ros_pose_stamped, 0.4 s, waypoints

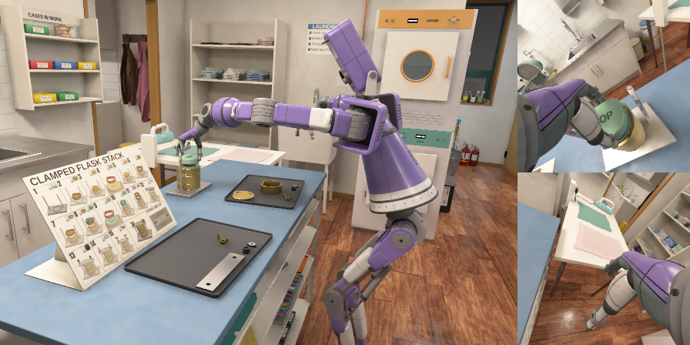R 507 -482 168, 1 2 -100, 95 -30 1, 96, tips 15 -9 124, 24 103 125, 6 103 125, -10 40 66. L 727 272 154, 0 1 -100, -98 -21 -1, 70, tips 15 -4 125, 24 -89 125, 7 -90 125, -10 -42 56. Base. Camera -267 1465 536, 46 -84 -28, -87 -49 4
right_pose: {position: {x: 0.5069, y: -0.4816, z: 0.1682}, orientation: {x: -0.807, y: -0.590, z: -0.010, w: 0.003}}
right_gripper: {position: 0.0960}
right_thumb: {thumb_x: 0.0152, thumb_y: -0.0094, thumb_z: 0.1238}
right_index: {index_x: 0.0236, index_y: 0.1027, index_z: 0.1250}
right_middle: {middle_x: 0.0063, middle_y: 0.1034, middle_z: 0.1251}
right_ring: {ring_x: -0.0099, ring_y: 0.0402, ring_z: 0.0656}
left_pose: {position: {x: 0.7268, y: 0.2721, z: 0.1537}, orientation: {x: -0.778, y: 0.628, z: 0.003, w: 0.007}}
left_gripper: {position: 0.0702}
left_thumb: {thumb_x: 0.0153, thumb_y: -0.0042, thumb_z: 0.1245}
left_index: {index_x: 0.0241, index_y: -0.0887, index_z: 0.1254}
left_middle: {middle_x: 0.0069, middle_y: -0.0900, middle_z: 0.1254}
left_ring: {ring_x: -0.0098, ring_y: -0.0422, ring_z: 0.0559}
base: {forward: 0.0000, left: 0.0000, turn_left: 0.000}

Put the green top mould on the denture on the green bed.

right_thumb: {thumb_x: 0.0154, thumb_y: -0.0094, thumb_z: 0.1243}
right_index: {index_x: 0.0237, index_y: 0.1027, index_z: 0.1250}
right_middle: {middle_x: 0.0062, middle_y: 0.1033, middle_z: 0.1251}
right_ring: {ring_x: -0.0099, ring_y: 0.0402, ring_z: 0.0657}
left_pose: {position: {x: 0.7265, y: 0.2713, z: 0.1392}, orientation: {x: -0.783, y: 0.621, z: 0.005, w: 0.011}}
left_gripper: {position: 0.0553}
left_thumb: {thumb_x: 0.0168, thumb_y: -0.0381, thumb_z: 0.1205}
left_index: {index_x: 0.0226, index_y: -0.0708, index_z: 0.1251}
left_middle: {middle_x: 0.0064, middle_y: -0.0735, middle_z: 0.1231}
base: {forward: -0.0001, left: 0.0002, turn_left: 0.000}
